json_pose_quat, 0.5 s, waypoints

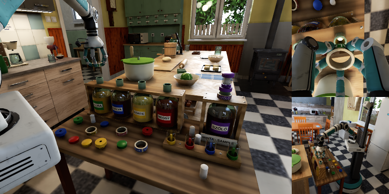R 571 447 318, 0 0 -100, 69 72 0, 49, tips 0 -32 146, 30 -10 145, 18 28 146, -19 27 146, -32 -9 145. Base. Camera 117 -390 491, 65 65 -40, 69 -72 -3
{"arm": {"position": [0.571, 0.447, 0.318], "rotation": [0.000, 0.372, 0.928, 0.001], "gripper": 0.049, "thumb": [0.000, -0.032, 0.146], "index": [0.030, -0.010, 0.145], "middle": [0.018, 0.028, 0.146], "ring": [-0.019, 0.027, 0.146], "little": [-0.032, -0.009, 0.145]}, "base": [0.000, 0.000, 0.000]}

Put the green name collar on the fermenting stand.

{"arm": {"position": [0.571, 0.447, 0.278], "gripper": 0.034, "thumb": [0.000, 0.009, 0.117], "index": [-0.018, 0.008, 0.102], "middle": [-0.011, -0.017, 0.100], "ring": [0.011, -0.018, 0.100], "little": [0.019, 0.003, 0.103]}, "base": [0.000, -0.001, 0.000]}
